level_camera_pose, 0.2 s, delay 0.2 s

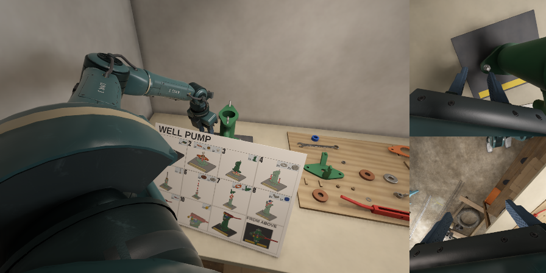R 489 188 -205, 0 100 0, -58 0 81, 110. L 8 520 644, 18 96 21, 75 0 -66, 41. Base. Head 54 40. Camera 616, 0 64 76, 100 0 0
R622547199500600500442500581110 L502630411518596521575500434041 B500500500 E500500

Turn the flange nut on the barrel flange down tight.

L508631411536591521553499415026
